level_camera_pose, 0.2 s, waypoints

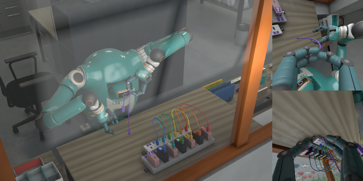R -155 1052 1243, 40 90 15, 12 -22 97, 46, tips 0 -32 146, 12 31 146, -12 31 147. L -61 901 1324, -59 71 -38, -74 -67 -10, 0, tips 0 7 129, 12 -4 130, -12 -4 130. Base. Camera 1233, -2 55 83, 100 4 0
R461763561540590515512478597046t500500500i500500500m500500500 L485725581441571462426433490000t500500500i500500500m500500500 B500500500

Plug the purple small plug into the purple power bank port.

R462764562541590515515478596046i500499500 Lt500489492i500509494m500509494
